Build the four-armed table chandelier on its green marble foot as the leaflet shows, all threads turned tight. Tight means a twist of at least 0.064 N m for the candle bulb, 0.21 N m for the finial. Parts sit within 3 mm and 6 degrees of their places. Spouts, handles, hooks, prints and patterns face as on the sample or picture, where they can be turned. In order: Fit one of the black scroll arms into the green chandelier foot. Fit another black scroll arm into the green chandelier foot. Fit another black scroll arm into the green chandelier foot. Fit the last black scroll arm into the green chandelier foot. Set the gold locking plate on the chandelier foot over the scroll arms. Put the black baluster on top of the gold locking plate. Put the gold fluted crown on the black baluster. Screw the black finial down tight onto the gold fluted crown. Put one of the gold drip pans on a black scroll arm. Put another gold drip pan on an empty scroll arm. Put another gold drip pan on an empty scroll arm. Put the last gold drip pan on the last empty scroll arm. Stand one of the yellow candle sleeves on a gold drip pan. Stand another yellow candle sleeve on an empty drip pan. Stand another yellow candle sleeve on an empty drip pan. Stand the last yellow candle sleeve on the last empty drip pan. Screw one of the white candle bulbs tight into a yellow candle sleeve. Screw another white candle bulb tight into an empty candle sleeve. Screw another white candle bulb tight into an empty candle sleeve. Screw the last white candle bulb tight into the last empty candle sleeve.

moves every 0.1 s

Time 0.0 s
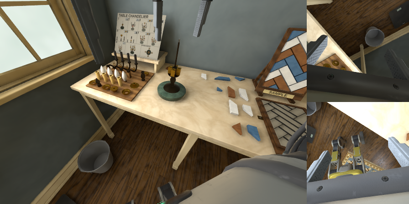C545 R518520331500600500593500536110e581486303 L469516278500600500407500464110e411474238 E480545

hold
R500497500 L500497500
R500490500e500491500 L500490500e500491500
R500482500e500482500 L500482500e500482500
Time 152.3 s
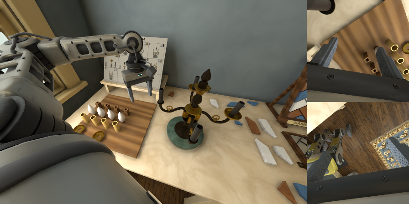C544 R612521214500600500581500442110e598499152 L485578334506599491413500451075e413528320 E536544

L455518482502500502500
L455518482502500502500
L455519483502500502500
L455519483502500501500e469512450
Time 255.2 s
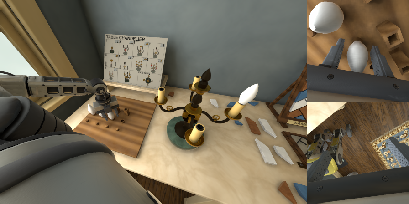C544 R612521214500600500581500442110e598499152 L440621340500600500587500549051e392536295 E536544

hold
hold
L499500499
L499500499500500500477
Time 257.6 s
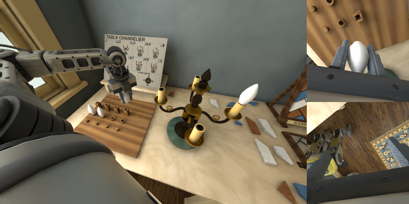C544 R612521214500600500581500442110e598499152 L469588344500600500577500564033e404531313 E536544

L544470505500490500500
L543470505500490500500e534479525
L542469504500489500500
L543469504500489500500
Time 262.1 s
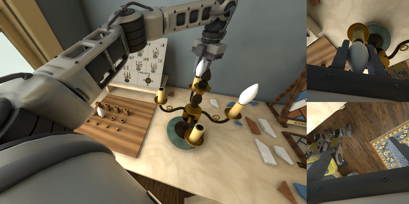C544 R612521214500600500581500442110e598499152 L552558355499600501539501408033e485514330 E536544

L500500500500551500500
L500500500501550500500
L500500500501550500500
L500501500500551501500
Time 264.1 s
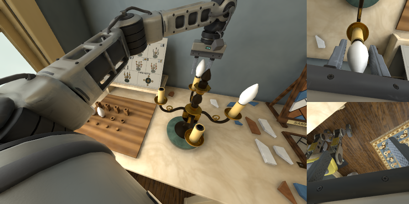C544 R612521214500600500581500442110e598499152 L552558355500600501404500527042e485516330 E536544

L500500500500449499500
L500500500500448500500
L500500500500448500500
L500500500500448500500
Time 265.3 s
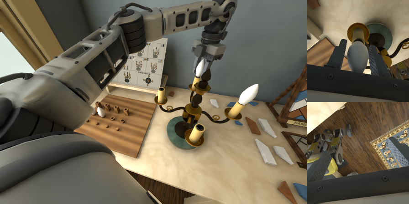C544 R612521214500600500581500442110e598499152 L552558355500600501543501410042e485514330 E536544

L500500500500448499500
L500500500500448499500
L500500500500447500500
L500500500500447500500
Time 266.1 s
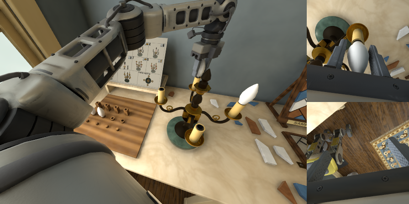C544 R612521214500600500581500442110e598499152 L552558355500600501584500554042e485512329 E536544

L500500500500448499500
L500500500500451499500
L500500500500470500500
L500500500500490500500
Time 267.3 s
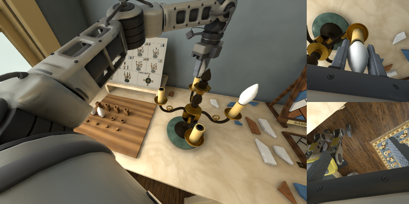C544 R612521214500600500581500442110e598499152 L552558355500600501588499547033e484512329 E536544

L500500500500553501500
L499500500500553501500
L499500500500553501500
L499500500500553501500
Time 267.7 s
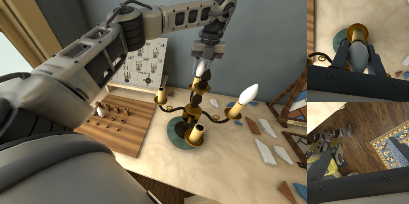C544 R612521214500600500581500442110e598499152 L552558355501600501595500469033e484513330 E536544

L500500500500553501500
L500500500501553501500
L500500500501553501500
L500500500501553501500
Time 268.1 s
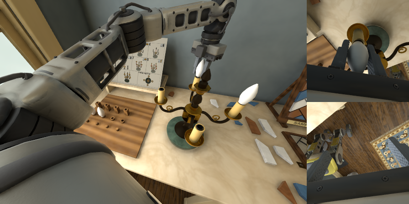C544 R612521214500600500581500442110e598499152 L552559355500600501543500410033e484515330 E536544

L500500500501553501500
L500500500501553501500
L500500500501553501500
L500500500500553500500
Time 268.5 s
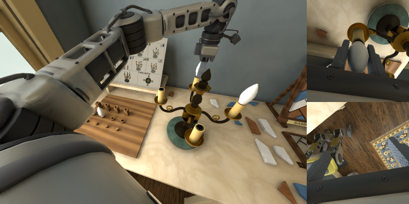C544 R612521214500600500581500442110e598499152 L552559355500600501464501407033e485515330 E536544

L500500500500553500500
L500500500500553500500
L500500500500553501500
L500500500500553501500
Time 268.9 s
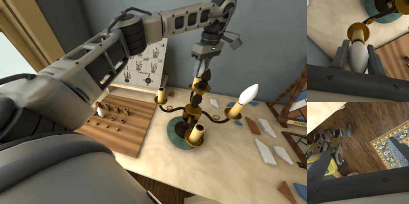C544 R612521214500600500581500442110e598499152 L552559355500600501408501462033e485517330 E536544

L500500500500553501500
L500500500500553501500
L500500500500553501500
L499500500500549501500
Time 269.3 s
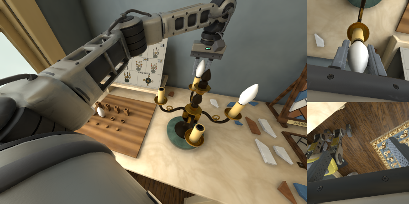C544 R612521214500600500581500442110e598499152 L552559355501600501409500541033e485517331 E536544

L500500500501531501500
hold
L500500500
L500500500500500500500
hold
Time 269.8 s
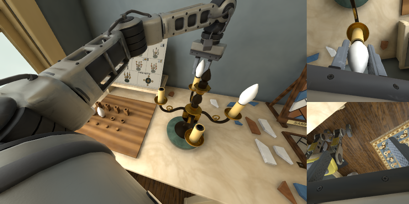C544 R612521214500600500581500442110e598499152 L552559355501600501423500564033e484518331 E536544

L500500500500498500510
L500500500500488500509e499495499
L500500500500476500500
L500500500500463500500
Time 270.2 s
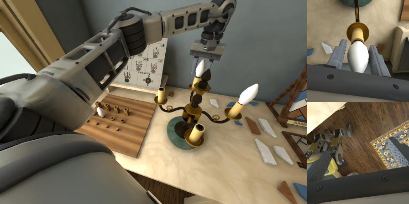C544 R612521214500600500581500442110e598499152 L552559355501600501413500549042e484516330 E536544

L500500500500453500500
L500500500500448500500
L500500500500447499500
L500500500500447499500
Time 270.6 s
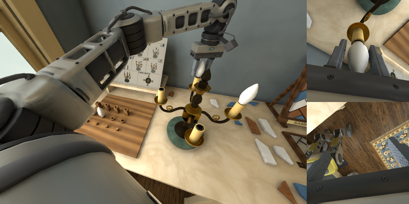C544 R612521214500600500581500442110e598499152 L552559355500600501403501475042e484516330 E536544

L500500500500447499500
L500500500500447500500
L500500500500447500500
L500500500500447499500
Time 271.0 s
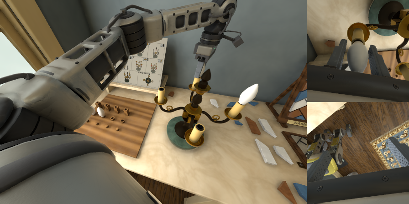C544 R612521214500600500581500442110e598499152 L552559355500600501452501413042e485515330 E536544

L500500500500447499500
L500500500500447499500
L500500500500447499500
L500500500500447500500
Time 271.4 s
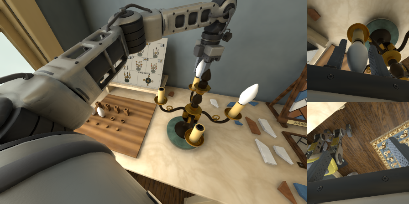C544 R612521214500600500581500442110e598499152 L552559355500600501530501405042e484515330 E536544

L500499500500447500500
L500500500500447499500
L500500500500447499500e499495499
L499500500500447500500
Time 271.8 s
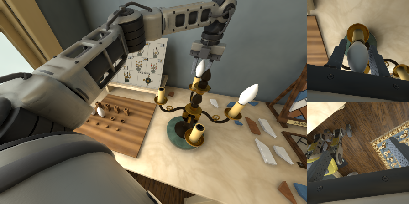C544 R612521214500600500581500442110e598499152 L552559355500600501590500456042e484513330 E536544

L500500500500447500500
L501500500500447499500
L500500500500447499500
L499500500500447499500
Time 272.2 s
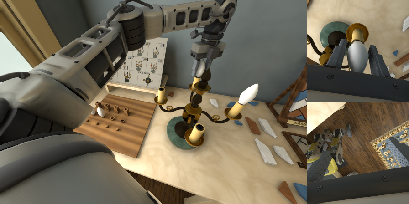C544 R612521214500600500581500442110e598499152 L552559355500600501594500535042e484512329 E536544

L500500500500447500500
L500500500499447500500
L500500500500451499500
L500500500500470500500
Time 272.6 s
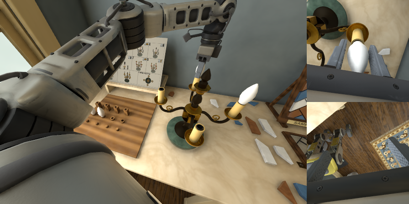C544 R612521214500600500581500442110e598499152 L552559355500600501541499591042e484511329 E536544

L500500500500490500500
hold
L500500500500500500500
L500500500500502500486
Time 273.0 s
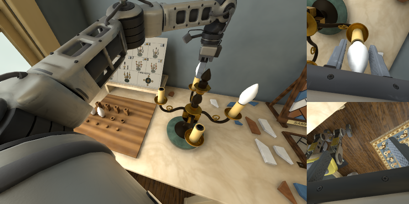C544 R612521214500600500581500442110e598499152 L552559355500600501533499595042e484511329 E536544

L500500500500512500500
L500500500500524500500
L500500500500537500500
L500500500500548501495
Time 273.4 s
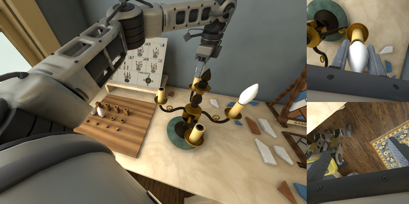C544 R612521214500600500581500442110e598499152 L552559355500600501563499578033e484512329 E536544

L500500500500552501500
L500500500500553501500
L500500500500553501500
L499500500500553501500
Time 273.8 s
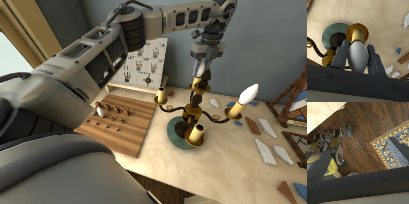C544 R612521214500600500581500442110e598499152 L552559355500600501600500508033e484513330 E536544

L499500500500553501500
L500500500500553501500
L500500500500553501500e501499499
L500500500501553501500
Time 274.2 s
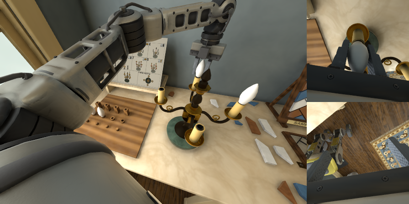C544 R612521214500600500581500442110e598499152 L552559355500600500575500434033e484514330 E536544

L500500500501553501500
L500500500501553501500
L500500500501553501500
L500500500501553501500
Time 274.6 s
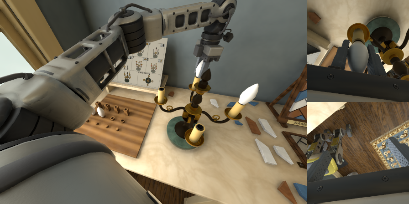C544 R612521214500600500581500442110e598499152 L552559355500600501503501400033e484515330 E536544

L500500500500553501500
L500500500500553500500
L500500500500553500500
L500500500500553501500
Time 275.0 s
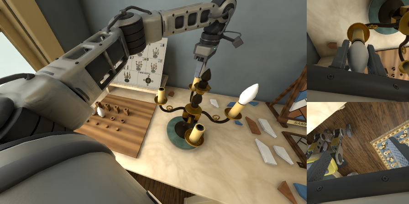C544 R612521214500600500581500442110e598499152 L552559355500600501430501429033e484516330 E536544

L500500500500553501500
L500500500500553501500
L500500500500554501500
L500500500500553501500
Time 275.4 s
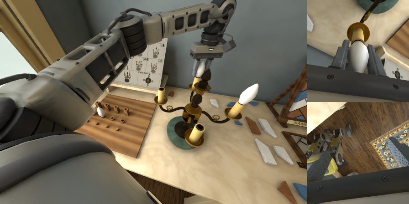C544 R612521214500600500581500442110e598499152 L552559355501600501400501502033e484517331 E536544

L499500500500553501500
L499500500500549501500
L499500500500531501500
hold
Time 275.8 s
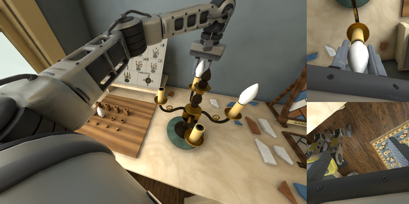C544 R612521214500600500581500442110e598499152 L552559355501600500423500564033e484518331 E536544

L500500500
hold
L500500500501498500510
L500500500501488500509
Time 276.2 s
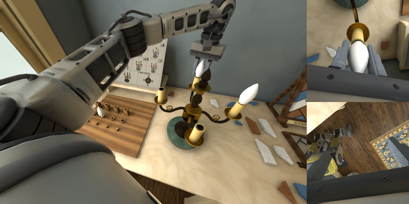C544 R612521214500600500581500442110e598499152 L552559355501600501423500564033e484518331 E536544

L500500500500476500500
L500500500500462500500
L500500500500451500500e500495499
L500500500500447500500
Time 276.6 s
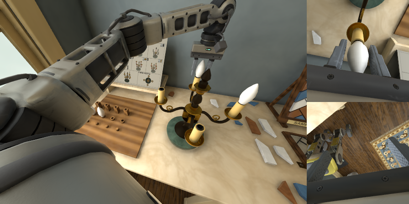C544 R612521214500600500581500442110e598499152 L552559355500600501401500514042e484517330 E536544

L500499500500446499500
L500500500500446499500
L500500500500446499500
L500500500500446499500
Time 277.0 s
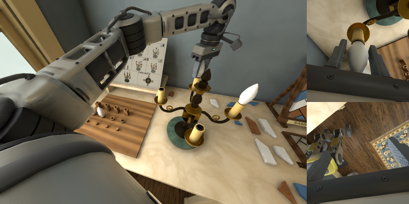C544 R612521214500600500581500442110e598499152 L552559355500600501422501437042e484516330 E536544

L499500500500446500500
L499500500500445500500
L500500500500445499500
L501500500500446499500
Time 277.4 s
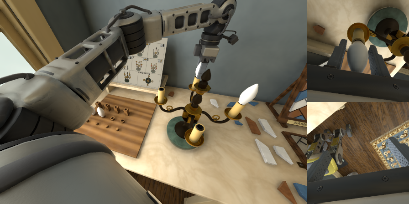C544 R612521214500600500581500442110e598499152 L551559355500600502495502400042e484515330 E536544

L500500500500446499500
L500500500500446499500
L500500500500446499500
L500500500500446500500e501494498
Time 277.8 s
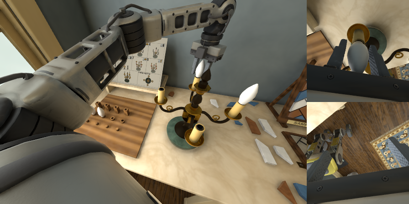C544 R612521214500600500581500442110e598499152 L552559355500600501570501428042e484515330 E536544

L500500500500446500500
L500499500500445499500
L500500500500445499500
L500500500500446499500
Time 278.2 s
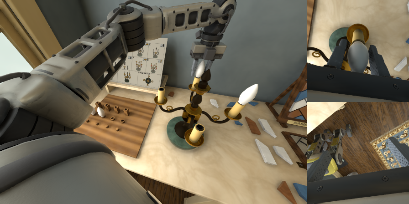C544 R612521214500600500581500442110e598499152 L552559355500600501600500493042e484513330 E536544

L500500500500446499500
L500500500499446500500
L500500500499446500500
L500500500500446499500
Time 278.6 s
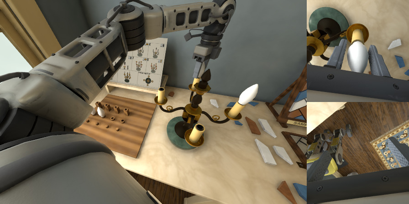C544 R612521214500600500581500442110e598499152 L552560355500600500565500576042e485512329 E536544

L500500500500449499500
L500500500500468500500
hold
L500500500500499500500
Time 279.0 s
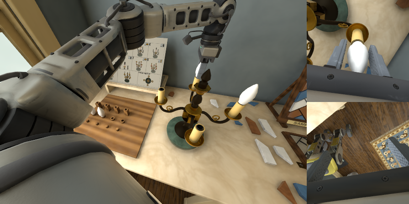C544 R612521214500600500581500442110e598499152 L552560355500600501522499598042e484511329 E536544

hold
L499500500500502500486
L500500500500512500500
L500500500500524500500
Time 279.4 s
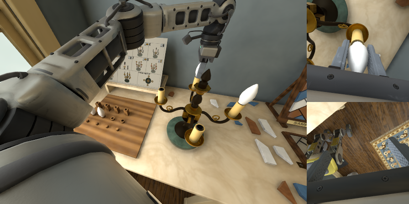C544 R612521214500600500581500442110e598499152 L551560355500600501529499596033e484512329 E536544

L500500500500538500500
L500500500500549501495
L500500500500553501500
L500500499500554501500
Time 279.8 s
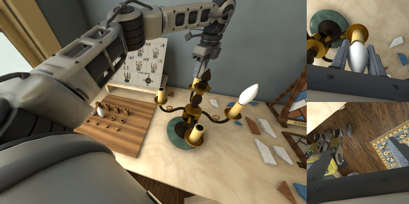C544 R612521214500600500581500442110e598499152 L552560355500600501583499556033e484513330 E536544

L500500499500554501500
L500500499500554501500
L499500499500554501500
L499500499500554501500
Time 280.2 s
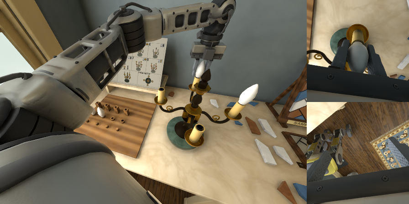C544 R612521214500600500581500442110e598499152 L552560355500600501597500477033e484514330 E536544

L499500499500554501500
L499500499500554501500
L499500500501554501500e499497499
L499500500501554501500
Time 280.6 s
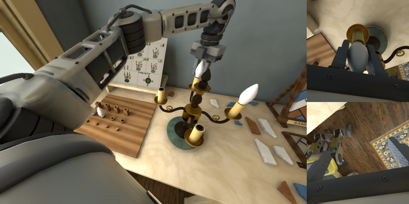C544 R612521214500600500581500442110e598499152 L552560355501600501549500413033e484514330 E536544

L499500500501554501500
L499500500501554501500
L499500500501554501500
L499500500501554501500
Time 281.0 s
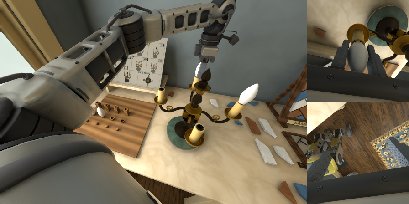C544 R612521214500600500581500442110e598499152 L552560354500600501469501405033e484515330 E536544

L499500500501554501500
L499500500500555500500
L500500501500555500500
L500500500500555501500
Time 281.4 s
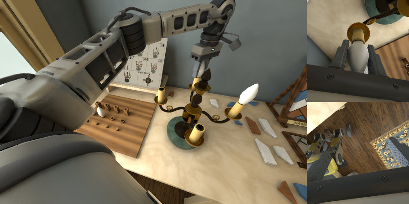C544 R612521214500600500581500442110e598499152 L551560355501600501414501449034e484516331 E536544

L500500499500555501504
L500500499500551501500
L499500498500532500500
L499500499500512500500
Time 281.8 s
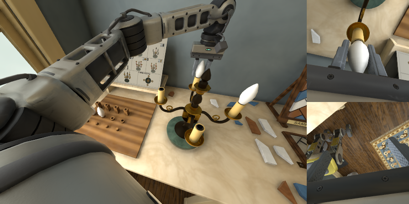C544 R612521214500600500581500442110e598499152 L552560355500600501403500524033e484517331 E536544

hold
hold
hold
hold
L499500500500501500518
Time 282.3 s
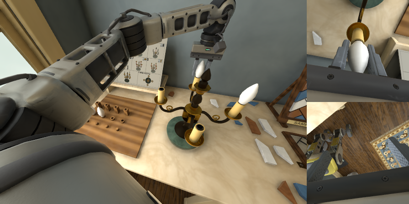C544 R612521214500600500581500442110e598499152 L552560355500600501404500526035e484517331 E536544

hold
L500500500500500500500
hold
hold
